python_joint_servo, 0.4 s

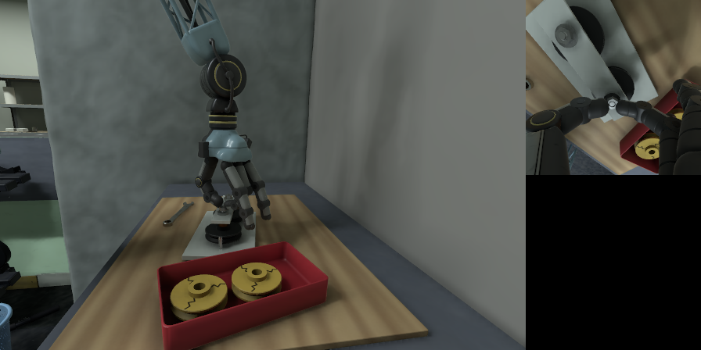R joints -18 38 -1 113 2 28 58, 633 182 105, 0 1 -100, 73 -68 0, 8, tips 0 -18 158, 30 95 176, 0 13 161, -30 95 177. Torso joints 542. Camera 629 -373 299, 16 96 -21, 99 -16 2
arm.servo_j([-0.321, 0.667, -0.021, 1.980, 0.041, 0.490, 1.020])
arm.gripper.move(0.008)
arm.move_thumb(0.000, -0.018, 0.158)
arm.move_index(0.030, 0.095, 0.176)
arm.move_middle(0.000, 0.013, 0.161)
arm.move_ring(-0.030, 0.095, 0.177)
torso.move(0.542)

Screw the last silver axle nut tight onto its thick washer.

arm.servo_j([-0.499, 0.682, -0.242, 1.982, 0.320, 0.511, 1.724])
arm.gripper.move(0.000)
arm.move_thumb(0.000, -0.009, 0.153)
arm.move_middle(0.000, -0.001, 0.153)
